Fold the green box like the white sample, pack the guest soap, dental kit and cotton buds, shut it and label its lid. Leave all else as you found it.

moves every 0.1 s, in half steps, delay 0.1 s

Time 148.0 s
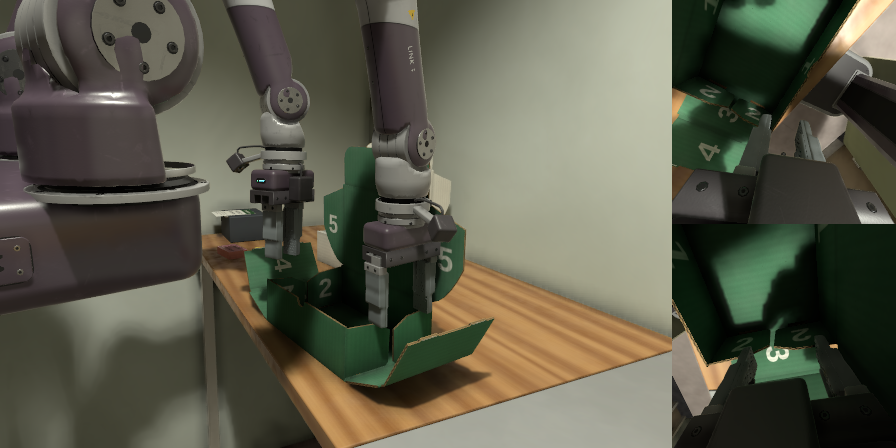C512 R523565400502600501583497556070e504443382 L479550430499600494446494416031e450432424

L456502605497428501500
L454502606497428501497
L454504606496426502500
L454504606496426502495
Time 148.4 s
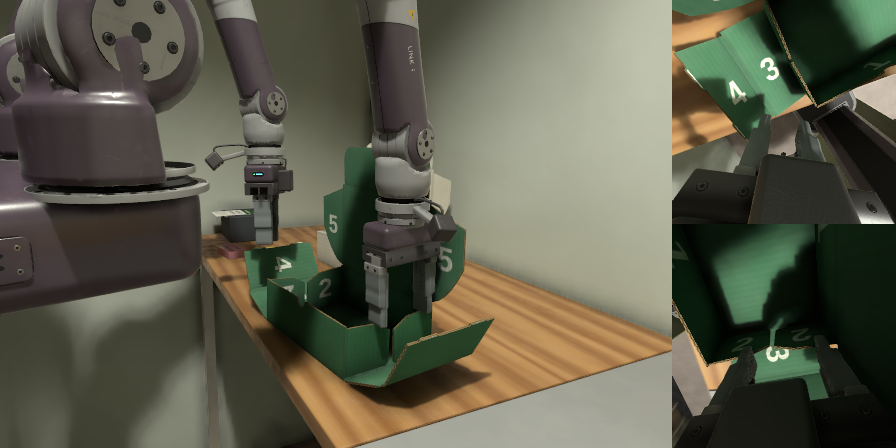C512 R523565400502600501583497556070e504442382 L470550452503599490496491401028e444432439

L456504605495428504500
L458512601493432503500
L467544576494446501500
L479580546494466501500
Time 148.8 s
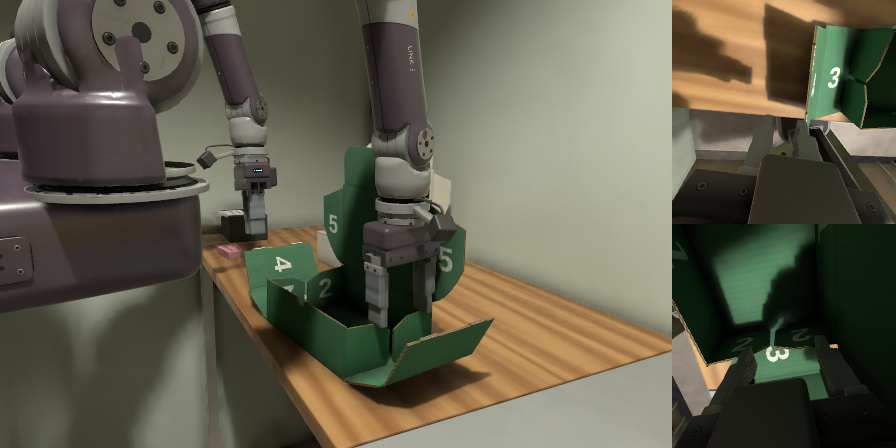C512 R523565400502600501583497556070e504442382 L461552474508599487545485412026e436434454

L491602521494484498500
L497604505495494497500
L498570499
L498526499
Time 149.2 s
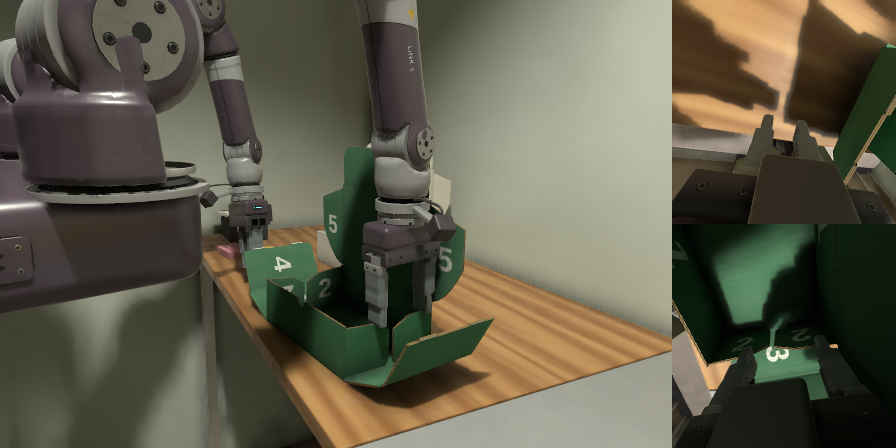C512 R523565400502600501583497556070e504442381 L459572477510598483554480418026e438451466

hold
hold
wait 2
L503502499
hold
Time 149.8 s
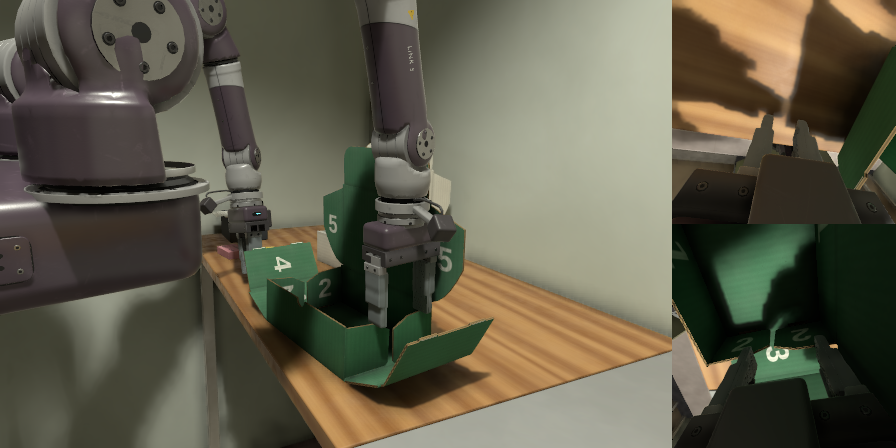C512 R523565400502600501583497556070e504442381 L459573478510598484554481418026e439453466

hold
hold
L515500469488500492514
L528494442478500486518
L530474443481500485500
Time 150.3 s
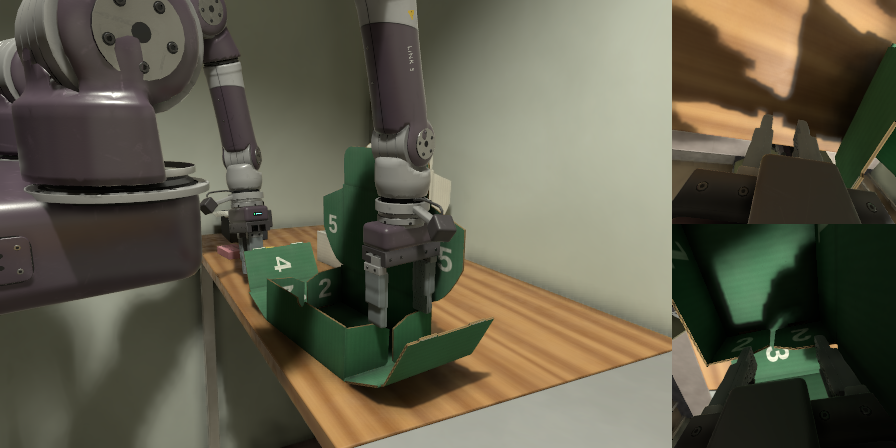C512 R523565400502600501583497556070e504442382 L461573475512597481554477419040e439453466

L526456457484500487506
L528454456480500487500
L534460451475500484503
L538470446473500483500
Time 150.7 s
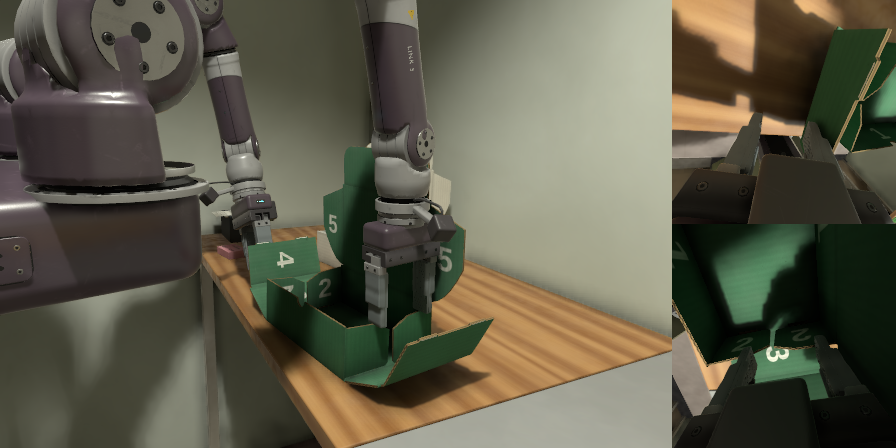C512 R523565400502600501583497556070e504443382 L467565464521592468551461423050e438449462

L540480442475500484500
L541492441482500488500
L540500442488500492500
L534510448497500498500
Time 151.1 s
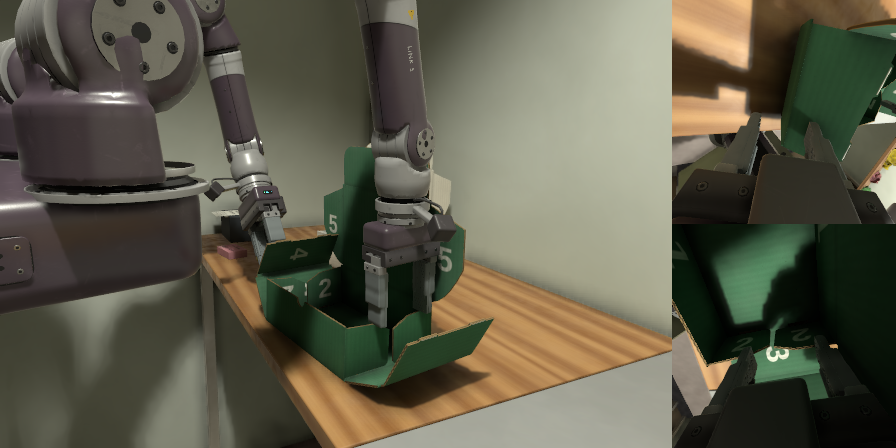C512 R523565400502600501583497556070e504442381 L475561452531583453546444431053e440450460

L528518454503500502500
L522518462510500507500
R494520494497500505500 L520516470513500509500
L515512477514502512500
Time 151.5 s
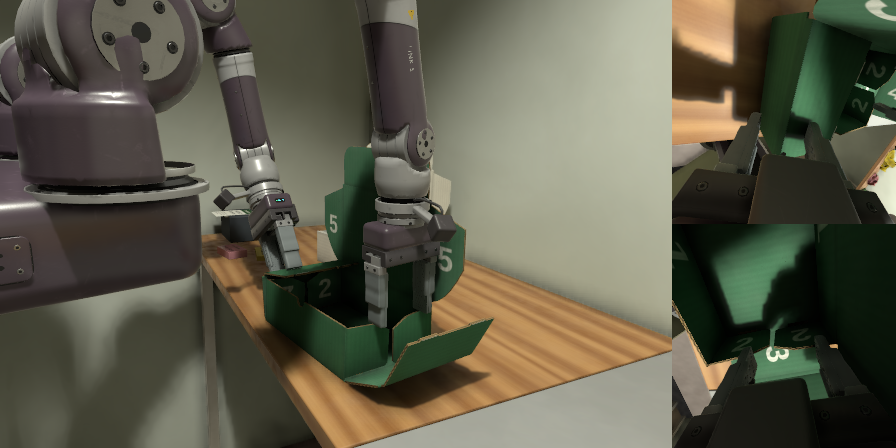C512 R523565400502600501583497556070e504442382 L481563443530584455546446430053e446451453

L510510480512502515491
L503516485515504531500
L492524487520508546496
L488532490518510553500
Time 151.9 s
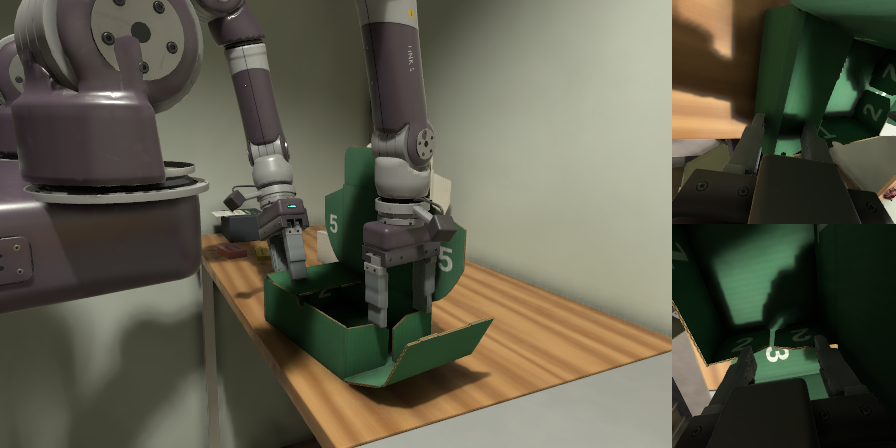C512 R523565400502600502583497556070e504443381 L483565438517591463552460424044e452449447

L485538490516508553492
L482540495512508548493
L481542497508506539492
L481538504506504523500
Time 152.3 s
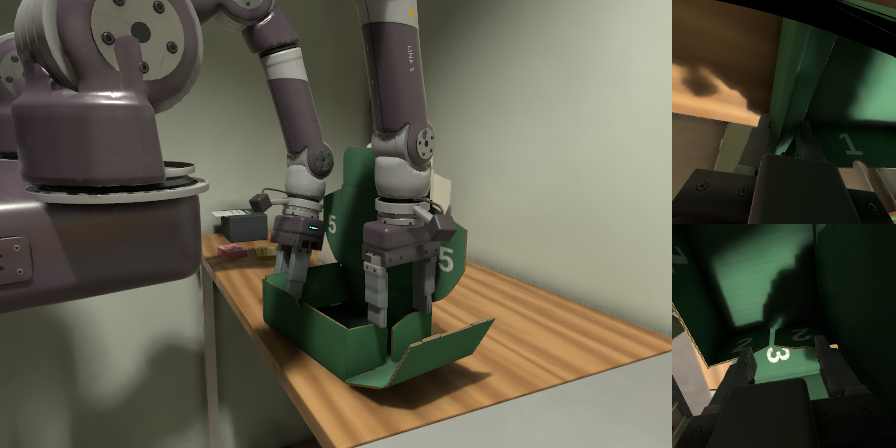C512 R523565399502600501583498556070e504442381 L480571437480595475556490418034e465455440

L481532507507502512491
L483526508504502505500
L487518506501502503489
hold
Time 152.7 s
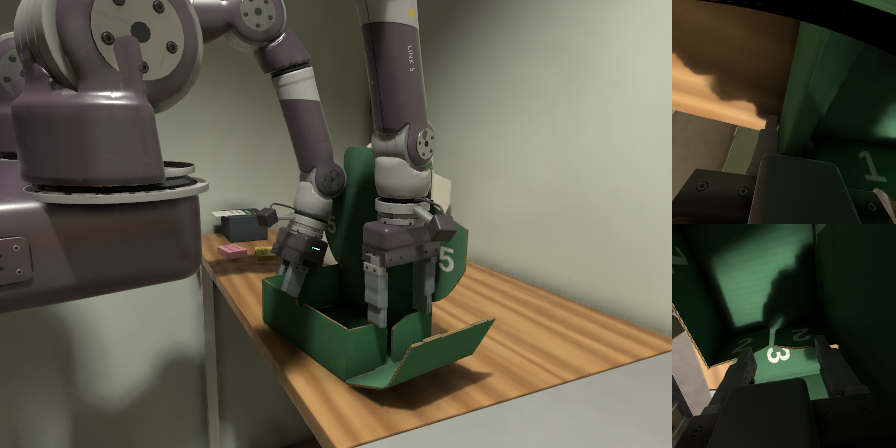C512 R523565399502600501583498556071e504442381 L477577438469593479555500417018e468461440

hold
hold
L493508503
L492508502495502508508
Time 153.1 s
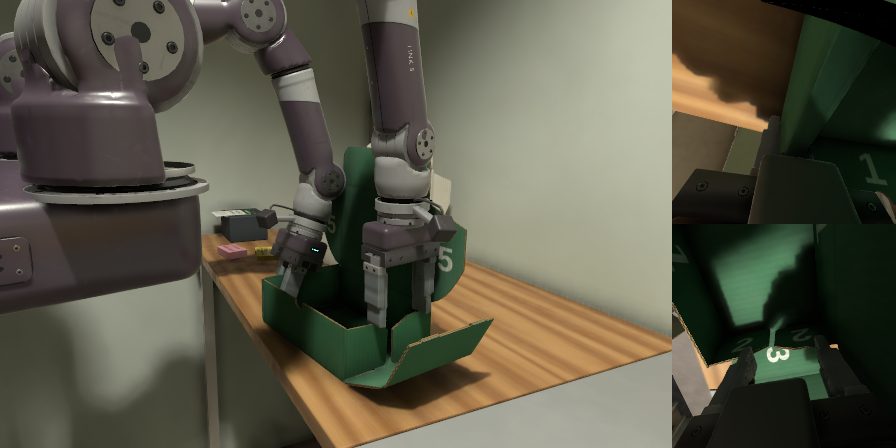C512 R523565399502600502583498556070e504442381 L477577438469593480556500417012e468461440

L488508500485502519500
L486512496480502527500
L484522495479502529500
L484528495483500527508
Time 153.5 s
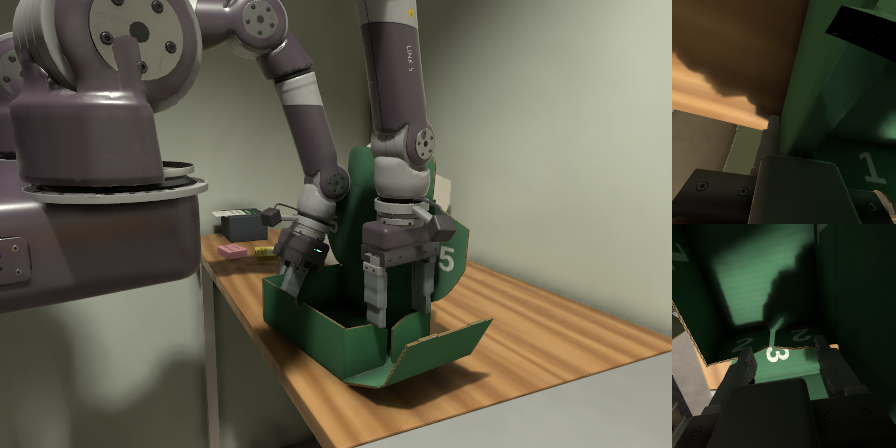C512 R523565399502600502583498556070e504442381 L477576438464591477555500417013e469464441

L486530496487500520508
hold
hold
hold
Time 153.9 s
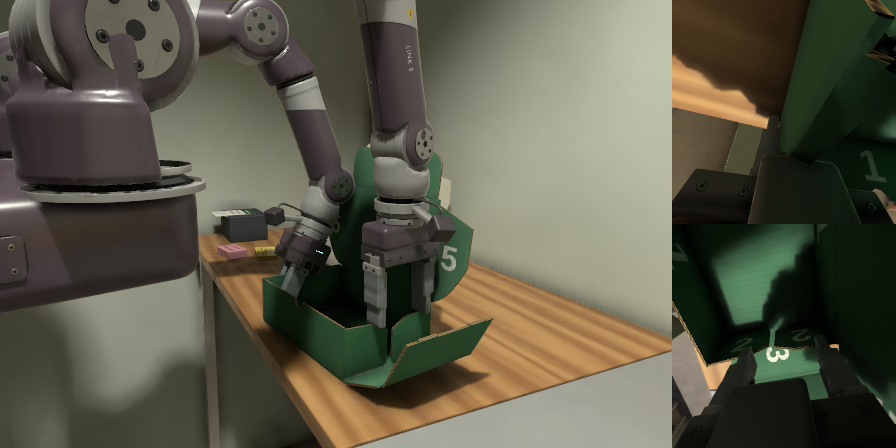C512 R523565399502600502583497556070e504443382 L476577438461589475555500416014e470466441

hold
hold
L488532497
hold
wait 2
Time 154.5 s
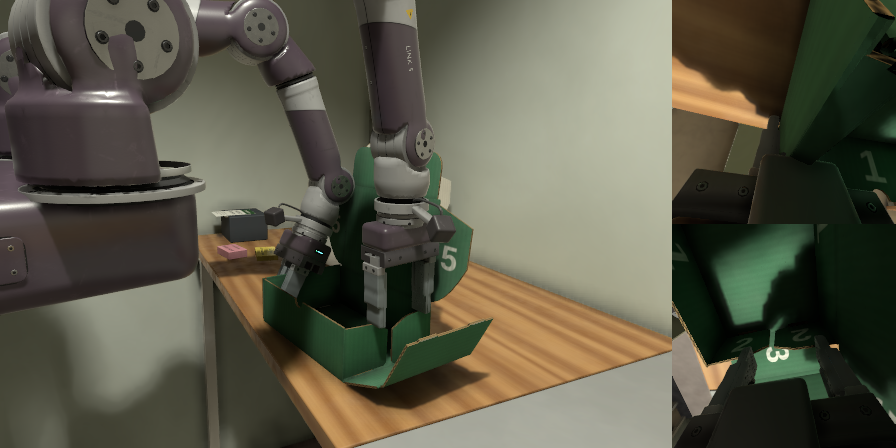C512 R523565399502600502583497556070e504443382 L476577438461589475555500416014e470466441

L488532497488500518509
hold
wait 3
L487532494487500520504
hold
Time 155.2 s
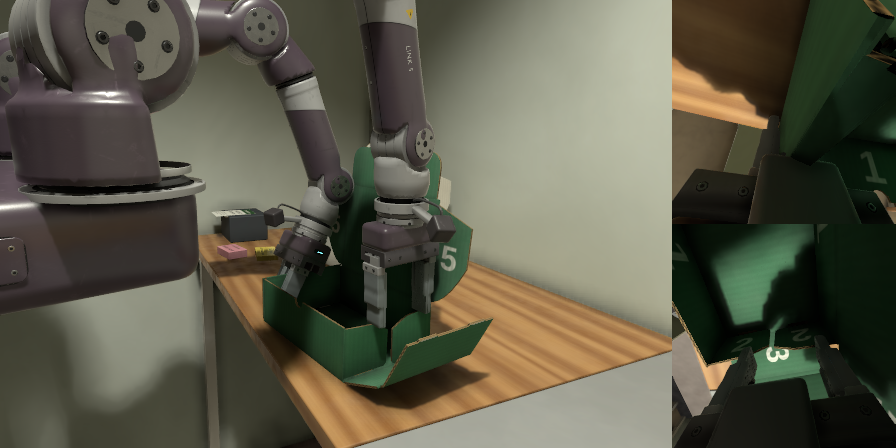C512 R523565399502600502583497556070e504443382 L476577438462589475555500416014e470466441

hold
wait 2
L487528494486500522510
L486526493485500523505
hold
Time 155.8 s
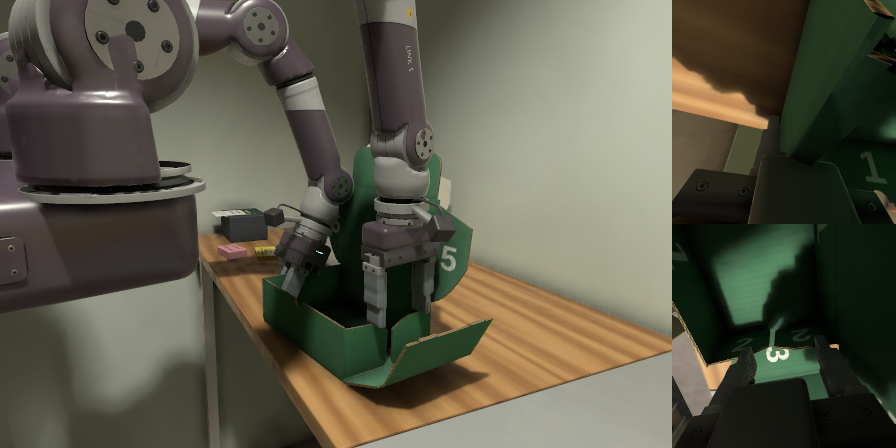C512 R523565399502600502583497556070e504443382 L477577438462589475555500416023e470466441

L484526495
Le522550517
Le522550517
Le522550517
L486526493486500522500
Le521550516
hold
Le522548517
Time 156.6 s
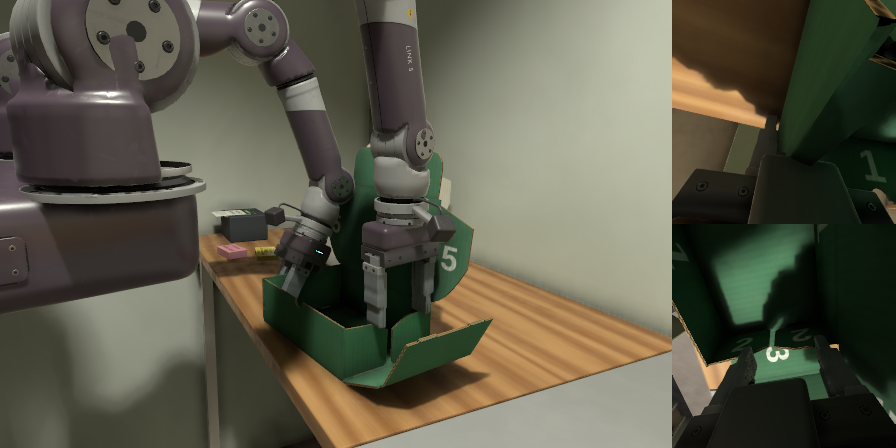C512 R523565399502600502583498556070e504443382 L476577438461588474555500416018e470466441

Le522548517
hold
L486528496
L486532496
L484536495
Le525556514
L484534495
Le525558514
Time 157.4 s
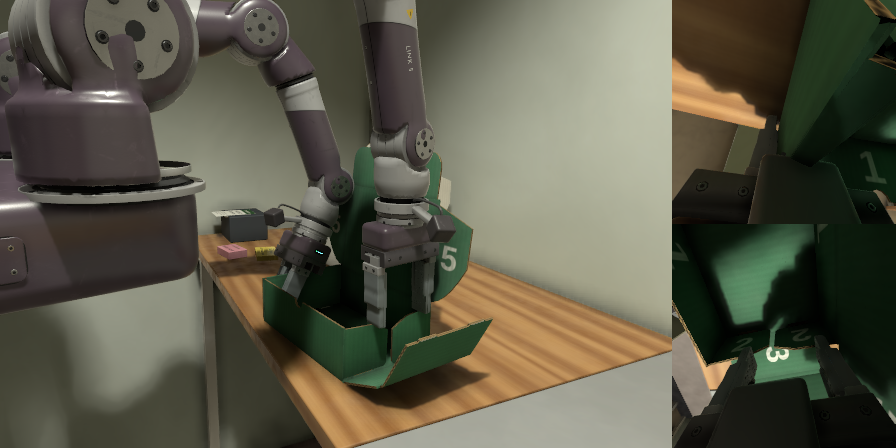C512 R523565399502600502583497556070e504443382 L477577438462589475555500416018e470466442

hold
L483534494485500523497
L483534494484500525497
L483532494484500525497
hold
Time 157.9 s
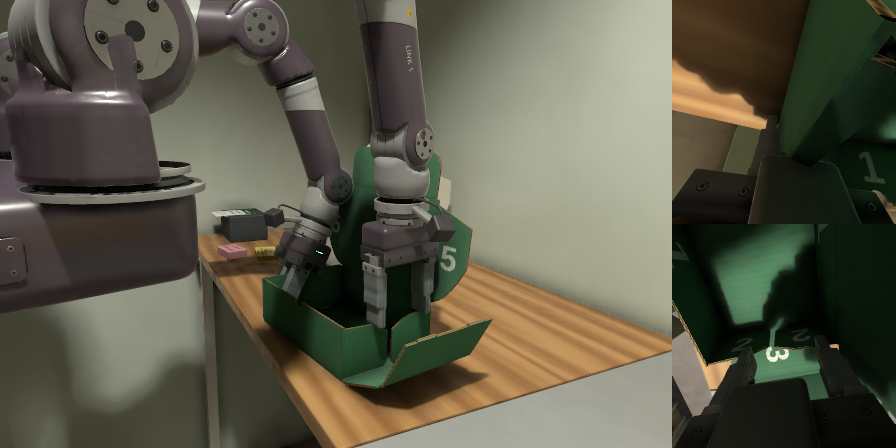C512 R523565399502600502583498556070e504443382 L477577438463589474555499417016e470466442

L483532494485502526497
L483532494486502525497
L483532494486502525497
L483534494486502525497
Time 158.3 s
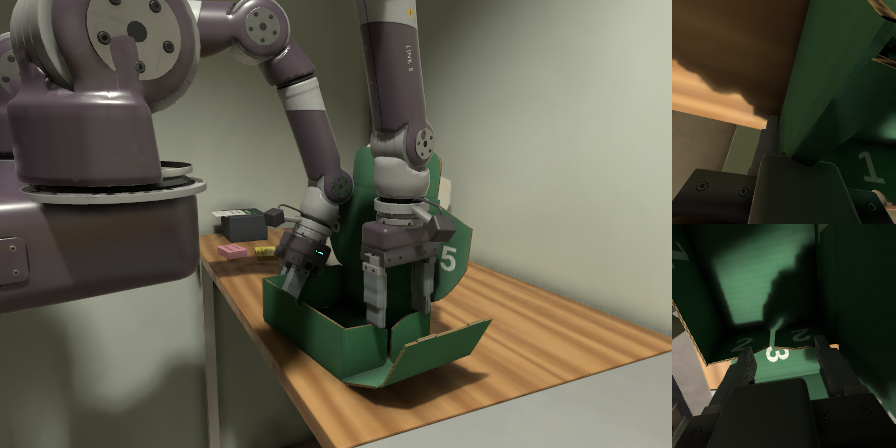C512 R523565399502600502583498556070e504443381 L477577438463589474555499417016e470466442

L483532494485502526497
L483532494485502526497
L482532495485502526497
hold
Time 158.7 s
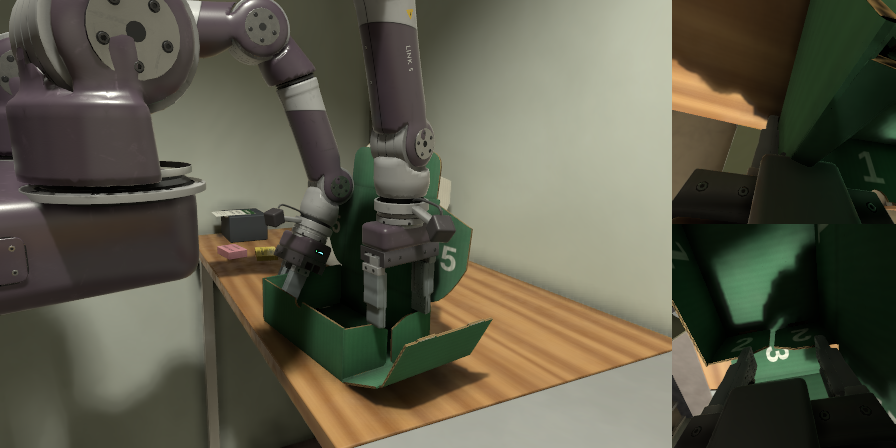C512 R523565399502600502583498556070e504443382 L477577438462589474555499417016e470466442

hold
L483534494486502525490
hold
L483534494486500525493
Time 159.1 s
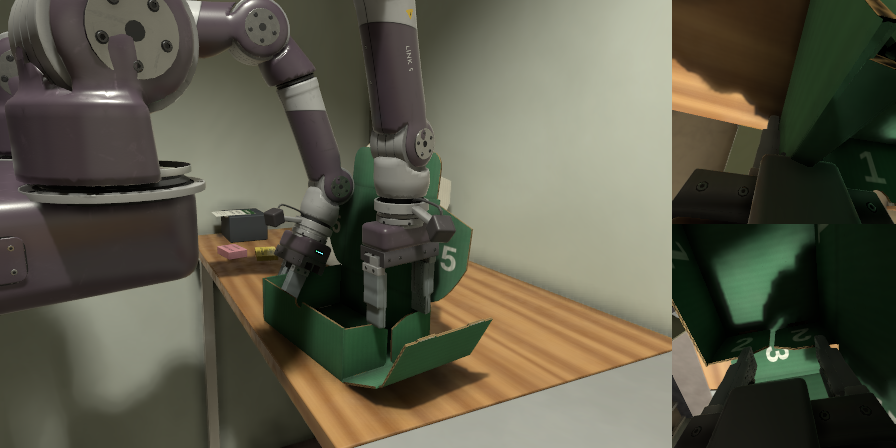C512 R523565399502600502583498556070e504443382 L477577438462589475554500416013e470466442

L484534492485498523494
L484534492485498523494
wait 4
L484534492484498525510
L482534491
Le517556514
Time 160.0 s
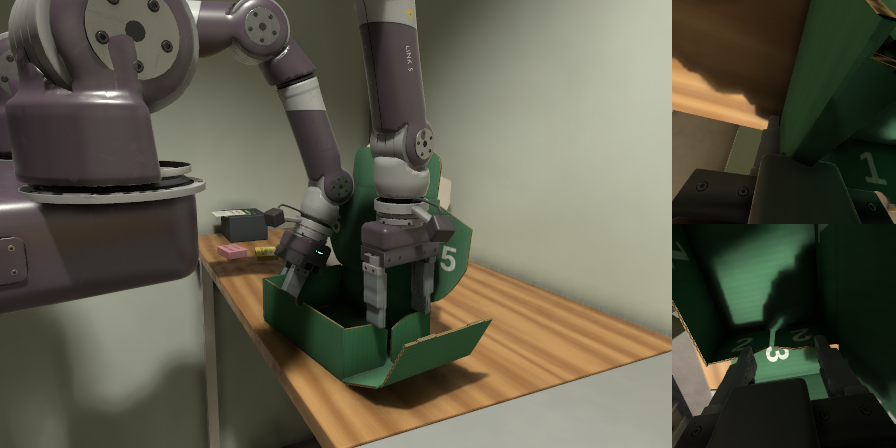C512 R523565399502600502583498556070e504443382 L477577438462589475554500416023e470466442

hold
hold
L482532491484500525491
hold
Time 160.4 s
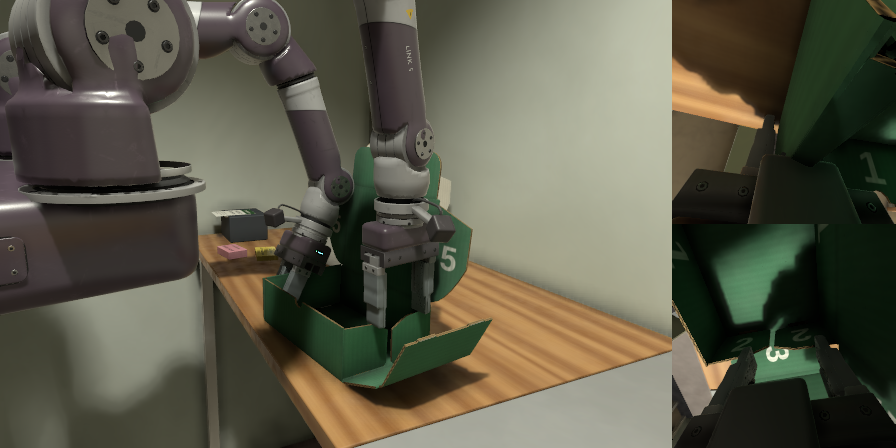C512 R523565399502600502583498556070e504443382 L477577438462589475555500416023e470466442

hold
L482534491485500523497
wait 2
L482534491486500525493
L482534491486500525493
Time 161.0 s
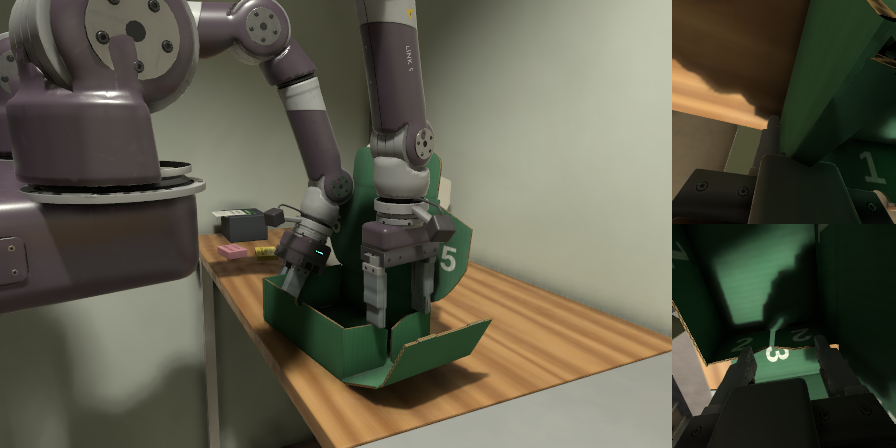C512 R523565399502600502583498556070e504443382 L477577438462589475555499416014e470466442

L482534491
hold
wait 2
R505504503500500500500 L503504502500500500500
hold
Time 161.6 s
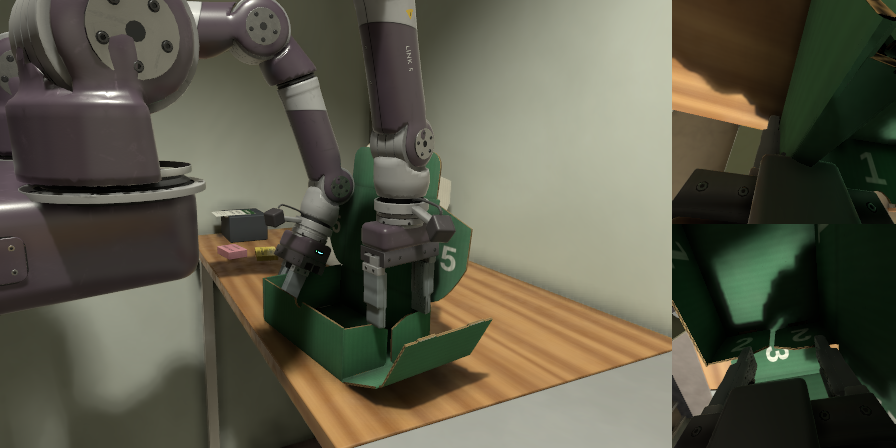C512 R523565399502600502583498556070e504443382 L477577438462589475554500416013e470466442

R503506502
hold
hold
hold
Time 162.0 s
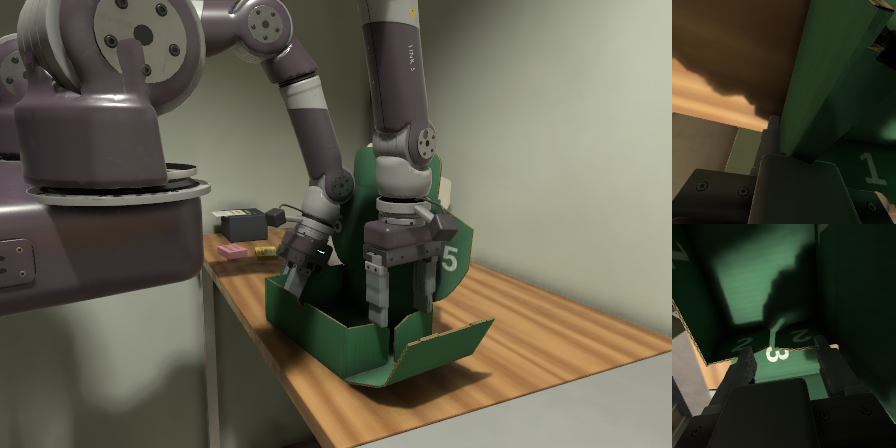C512 R523565400502600502583498556070e503442381 L478577439463590476554500416013e470465441

R498506499
R496506495 L493504496 B502501500
R492506490 L490504489 B505502500
R490506486 L488504485 B508502500
R488506482 L486504481 B511503500
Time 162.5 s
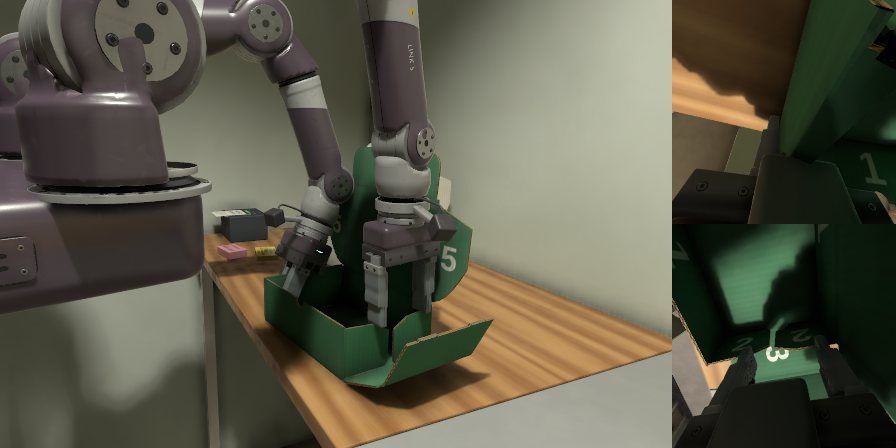C512 R523565399502600502583498556070e504442382 L477577439463590476554500416013e470464442

R487506480 L484504477 B513504500
R488506478 L484504477 B513504500
R487506480 L484504480 B512504500
R489508481 L486504481 B511503500
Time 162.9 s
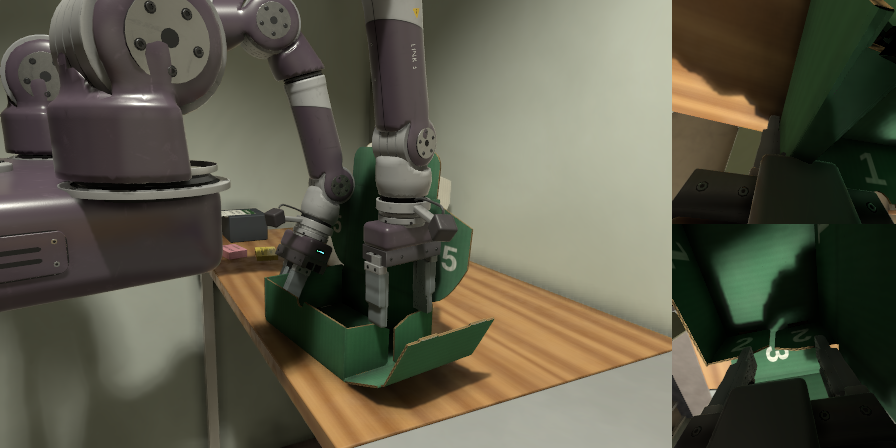C512 R523565399502600502583498556070e506441384 L478577439463590476554500416013e473463444

R488508485 L487504484 B509503500
R494506491 L490504489 B505502500
hold
hold
